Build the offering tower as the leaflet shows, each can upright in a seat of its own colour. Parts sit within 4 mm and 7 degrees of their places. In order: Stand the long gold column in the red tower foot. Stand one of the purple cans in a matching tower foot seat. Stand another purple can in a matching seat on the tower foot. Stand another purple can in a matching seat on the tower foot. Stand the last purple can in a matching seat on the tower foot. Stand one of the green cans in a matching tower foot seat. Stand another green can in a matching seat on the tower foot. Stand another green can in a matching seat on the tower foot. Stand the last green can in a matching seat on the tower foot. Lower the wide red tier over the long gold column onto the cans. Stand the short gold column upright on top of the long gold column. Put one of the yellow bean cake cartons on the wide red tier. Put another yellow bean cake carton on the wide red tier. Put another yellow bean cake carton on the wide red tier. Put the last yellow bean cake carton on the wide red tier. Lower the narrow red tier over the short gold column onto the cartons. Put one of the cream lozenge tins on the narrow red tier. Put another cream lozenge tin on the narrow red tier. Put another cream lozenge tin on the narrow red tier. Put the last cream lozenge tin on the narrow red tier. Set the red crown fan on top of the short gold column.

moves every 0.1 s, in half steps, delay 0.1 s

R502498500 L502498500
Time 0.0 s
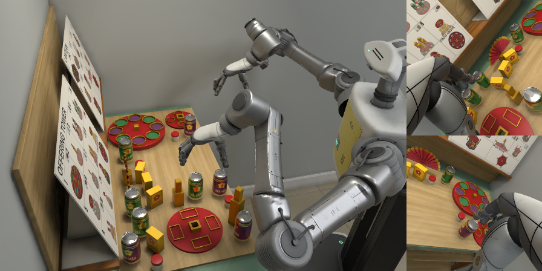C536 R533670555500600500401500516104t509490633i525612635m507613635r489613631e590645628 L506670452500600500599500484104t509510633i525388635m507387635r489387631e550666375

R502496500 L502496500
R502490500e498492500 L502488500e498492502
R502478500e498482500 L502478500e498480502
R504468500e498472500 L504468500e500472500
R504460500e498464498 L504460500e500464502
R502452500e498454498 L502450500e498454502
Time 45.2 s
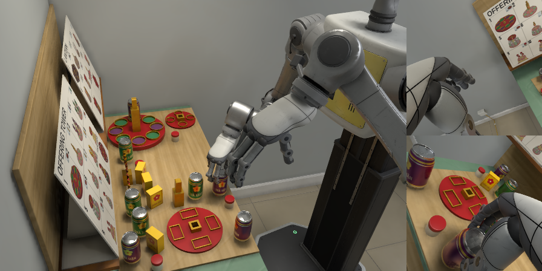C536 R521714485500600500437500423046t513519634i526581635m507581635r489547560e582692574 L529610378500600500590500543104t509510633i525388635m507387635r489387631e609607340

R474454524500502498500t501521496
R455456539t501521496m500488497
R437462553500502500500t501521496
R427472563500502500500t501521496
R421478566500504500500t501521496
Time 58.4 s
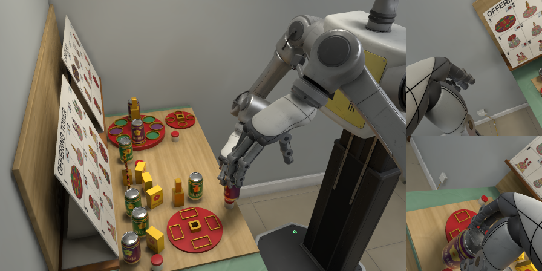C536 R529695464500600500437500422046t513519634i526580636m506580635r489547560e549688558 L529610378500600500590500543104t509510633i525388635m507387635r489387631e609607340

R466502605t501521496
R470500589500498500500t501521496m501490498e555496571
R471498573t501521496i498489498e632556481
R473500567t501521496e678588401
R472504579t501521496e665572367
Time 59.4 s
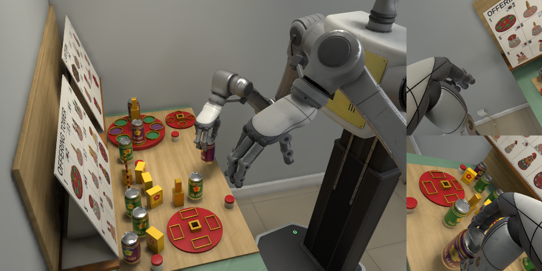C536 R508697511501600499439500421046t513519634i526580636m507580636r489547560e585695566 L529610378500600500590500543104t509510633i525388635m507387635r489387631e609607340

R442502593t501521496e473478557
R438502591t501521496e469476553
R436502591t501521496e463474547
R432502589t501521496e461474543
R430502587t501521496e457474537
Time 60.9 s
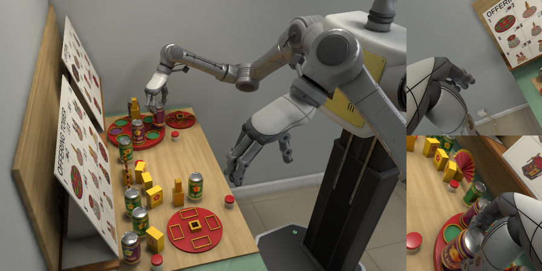C536 R457702577501600500441500419046t513519634i526580636m507580636r489547560e554673595 L529610379500600500590500543104t509510633i525388635m507387635r489387631e609607340

R490516514t501521496
R498512502t501521496
Rt501521496
Rt501521496
Rt501521496
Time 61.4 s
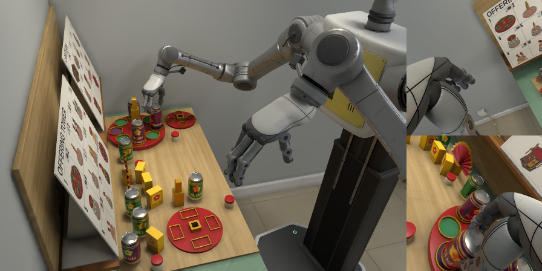C536 R454705580500600500441500419046t513519634i526580636m507580636r489547560e551671595 L529610379500600500590500543104t509510633i525388635m507387635r489387631e609607340

R504496500500498500500t501521496
Rt501521496
Rt501521496
R504498496500500502500t501521496
R504502494t501521496
R504506494500500502500t501521496
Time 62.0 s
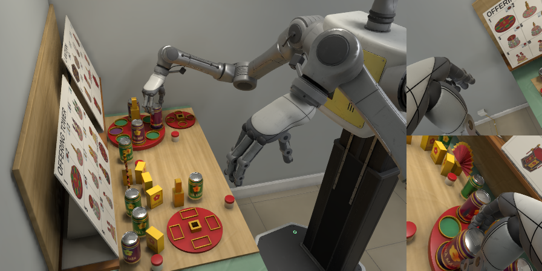C536 R454706580500600500442500419046t513519634i526580636m507580636r489547560e551671595 L529610379500600500590500543104t509510633i525388635m507387635r489387631e609607340

R504506498t501521496
R504506500t501521496
R502506500t501521496
R502504498t501521496
R502502498t501513498i499493499m500494498
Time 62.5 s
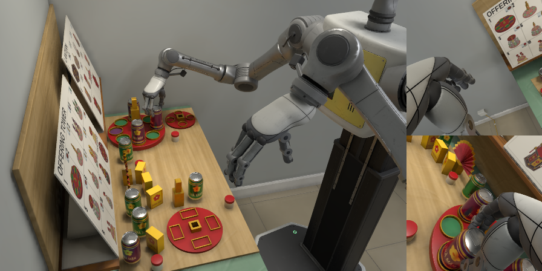C536 R454708579499600500442500419046t513519634i526580636m507580636r489547560e552672594 L529610379500600500590500543104t509510633i525388635m507387635r489387631e609607340

Rt500502500i500499500m500499500
R502498500t500499500i500501500m500501500
hold
Rt500499500i500501500m500501500
Ri500501500m500501500
Rt499496500i500504500m500504500
Rt499493500i499508500m500508500r500498504
Rt499491500i499510500m500510500r500499505
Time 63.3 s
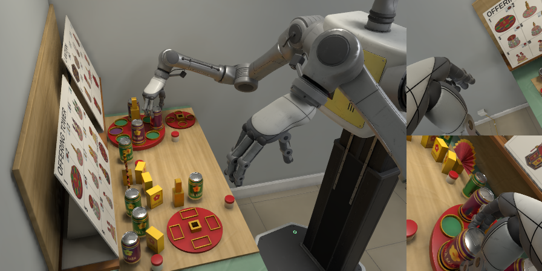C536 R454709579499600500442500419051t513516634i526583636m507583636r489547560e552672594 L529610379500600500590500543104t509510633i525388635m507387635r489387631e609607340

Ri500508500m500508500r500499506
Rt500498500r500499506
Rr500499505
Rr500498504
R504498496
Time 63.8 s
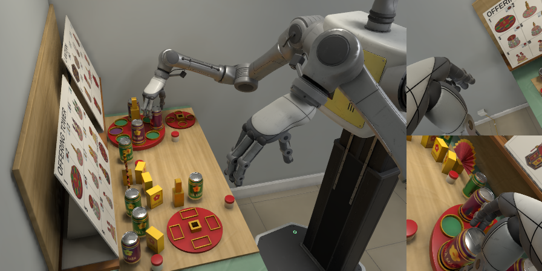C536 R454709579499600500442500419070t512508634i526594636m507594636r489545569e552672594 L529610379500600500590500543104t509510633i525388635m507387635r489387631e609607340

hold
Rr500500501
hold
hold
R504482500
R504466498
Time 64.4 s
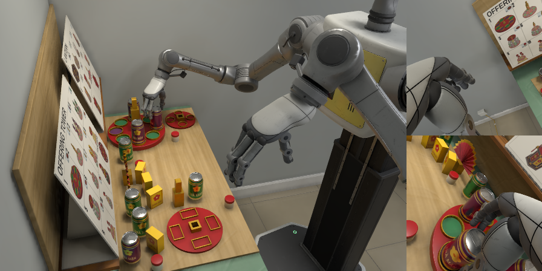C536 R454709579499600500442500419070t512508634i526594636m507594636r489543571e552673594 L529610379500600500590500543104t509510633i525388635m507387635r489387631e609607340

R502450494
R504438488500498502500
R505426470498496504500
R507422450498494504500e480494492
R509430426500492506500e478502480
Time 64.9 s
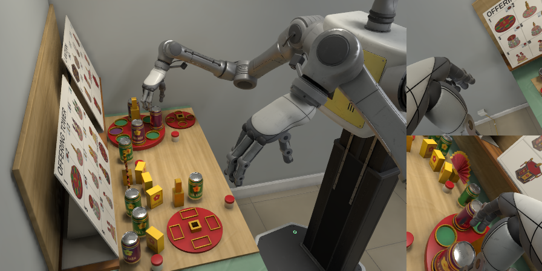C536 R455696576497600500443499418070t512508634i526594636m507594636r489543572e551670596 L529610379500600500590500543104t509510633i525388635m507387635r489387631e609607340

R510446408500488506500
R512466396500488508500
R512482392500488508500
R512496390500488508500
R512504390500486510500e487526448
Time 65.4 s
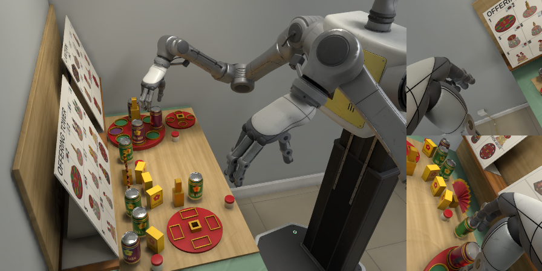C536 R456684552491600501451496413070t512508634i526594636m507594636r489543572e547672590 L529610378500600500590500543104t509510633i525388635m507387635r489387631e609607340

R512510390500486510500
R512512392500488510500
R512514392500488510500
R512514392500488510500e491522442
R512514392500488510500e489520436
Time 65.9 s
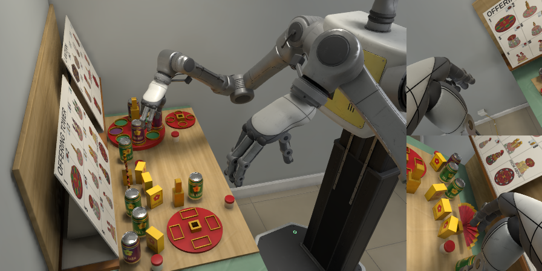C536 R458687523483598500462494408070t512508634i526594636m507594636r489543572e545678578 L529610378500600500590500543104t509510633i525388635m507387635r489387631e609607340

R512514392500488510500e489518438
R512514392500488510500e487514438
R512514392502488510500e487512436
R512514394502488510500e487508434
R512514392502488510500e489506432
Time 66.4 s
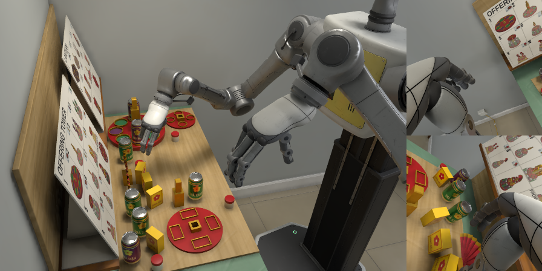C536 R460691497475597500471492405070t512508634i526594636m507594636r489543572e542683562 L529610378500600500590500543104t509510633i525388635m507387635r489387631e609607340

R512514392502488510500e489504432
R512514394502488510500e489502432
R512514394502488510500e489500430
R512514394502488510500
R510514394502488512500
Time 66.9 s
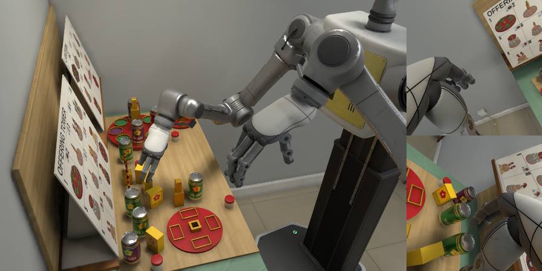C536 R462695465467594500484494402070t512508634i526594636m507594636r489543572e539684544 L529610378500600500590500543104t509510633i525388635m507387635r489387631e610607340

R510514394502488512500
R508514392504490510500
R506514394504490510500e469472441
R502514394504488510500e453460453
R494516400502488510500e451454453
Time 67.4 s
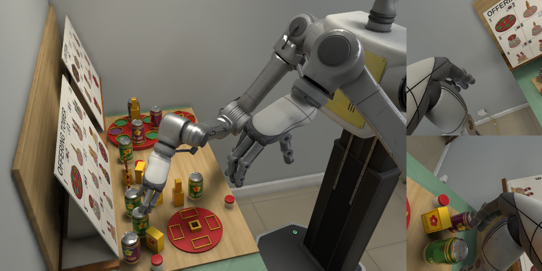C536 R464699436459591500494497400070t512508634i526594636m507594636r489543572e534680526 L529610378500600500590500543104t509510633i525388635m507387635r489387631e610607340

R488514414500492508500e453450453
R481512432500494506500e459452457
R475508456e463458469
R474506479e468464485
R482502496498498500500e478476496
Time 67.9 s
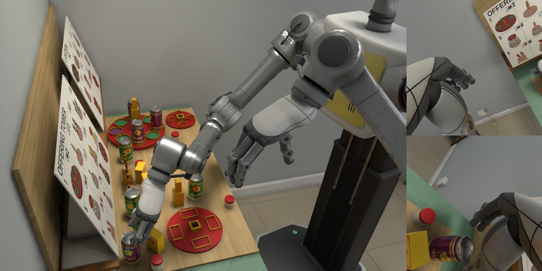C536 R460703415453588500501500400070t512508634i526594636m507594636r489543572e523668515 L529610378500600500590500543104t509510633i525388635m507387635r489387631e610607340

hold
hold
R500496504
hold
hold
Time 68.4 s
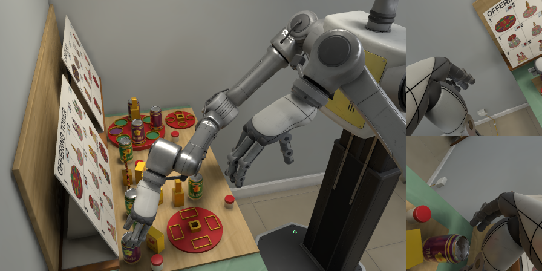C536 R457704414453588499502500400070t512508634i526594636m507594636r489543572e520666515 L529610378500600500590500543104t509510633i525388635m507387635r489387631e610607340

R500498504
R500498506
R500498506
hold
hold
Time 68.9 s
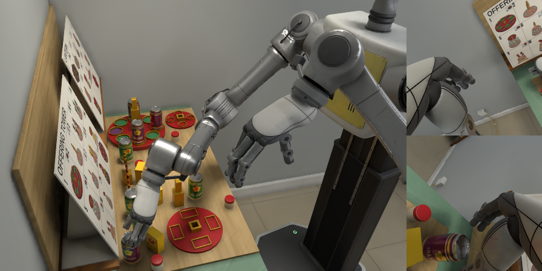C536 R457704414453588499502500400070t512508634i526594636m507594636r489543572e520666516 L529610378500600500590500543104t509510633i525388635m507387635r489387631e610607340

R500508502
R498518500500502500500
R494532500
R492538500
R494538500
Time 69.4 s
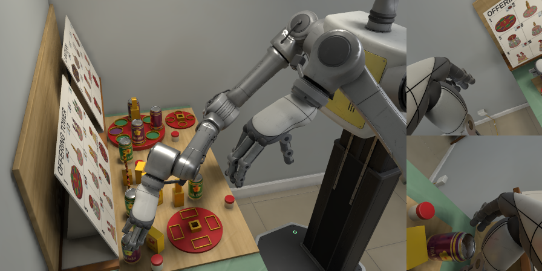C536 R456708414453588500501500400070t512508634i526594636m507594636r489543572e521666515 L529610378500600500590500543104t509510633i525388635m507387635r489387631e610607340

R496532500t500501500m499498500
R496526502t501504500i500497500m499495500
R498520502
R500510502t501504500i500497500m500495500
Rt501504500i500496500m500494500
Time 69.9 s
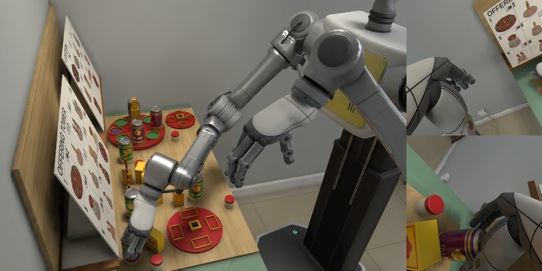C536 R454717413453588499501500400063t512511634i526591636m506589636r489543572e523667512 L529610378500600500590500543104t509510633i525388635m507387635r489387631e610607340

Rt501504500i500496500m500494500
Rt501504500i500496500m500494500
Rt501504500i500495499m500494499
Rt501504500i500495499m500494499
Rt501504500i500495500m500499499
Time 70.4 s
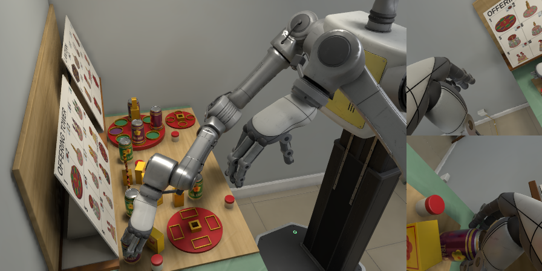C536 R454717413453588499501500400051t513517634i526585635m506582636r489543572e523667512 L529610378500600500590500543104t509510633i525388635m507387635r489387631e610607340

Rt500499500i500496501
Ri500496501
Rt500505499i499498499m500496499r500500499
Rt501514498i499496499m500493499r500500497
Rt502522496i499493498m500490498
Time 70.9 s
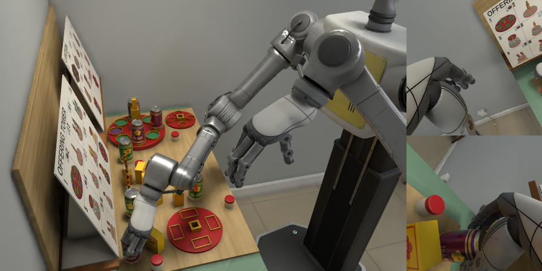C536 R454717413453588499501500400048t513517634i526581635m506581635r489543571e523667512 L529610378500600500590500543104t509510633i525388635m507387635r489387631e610607340

R502496502t502522497i499491499r500500497
R504486504t502521496i499490498m500489497r500500497
R508472504t501521496r500500497
R516454506t501520496m500488497r500500497
R526440509t501520496r500501497
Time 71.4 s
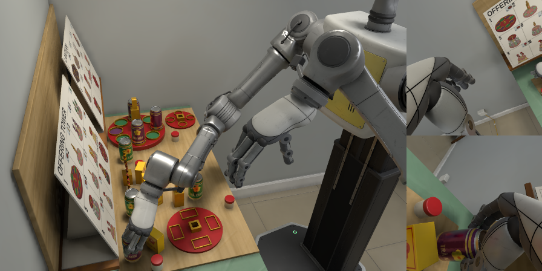C536 R455713413453588499501500400046t513519634i526581635m507581635r489544566e523667513 L529610378500600500590500543104t509510633i525388635m507387635r489387631e610607340

R538432513t501520496r500501497
R546430515t501520496r500501497
R550428519t501521496r500501497
R550430525t501521496
R545434543t501521496r500501499
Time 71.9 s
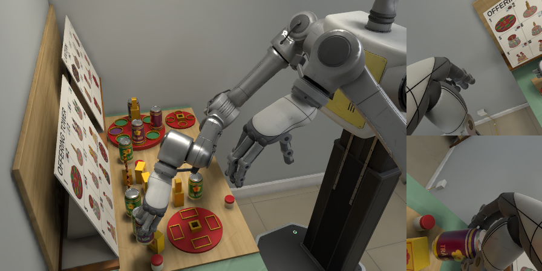C536 R465698416453588499501499400046t513519634i526581635m507580635r489545562e522669520 L529610378500600500590500543104t509510633i525388635m507387635r489387631e610607340

R533440567t501521496r500501499
R522452590t501521496
R508460604t501521496
R498472612502498498500t501521496
R490480614t501521496
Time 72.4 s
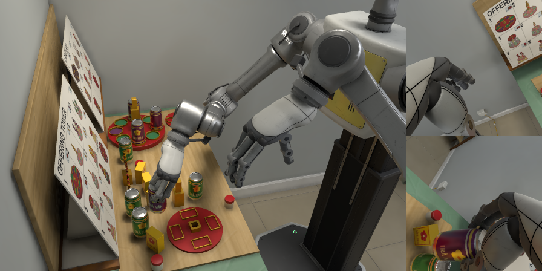C536 R472684437452588499501499400046t513519634i526581635m507580635r489546560e522671536 L529610378500600500590500543104t509510633i525388635m507387635r489387631e610607340

R484488614t501521496
R480492612t501521496
R478494612t501521496
R474494613500498500500t501521496e512482594
R470494613t501521496e514476590
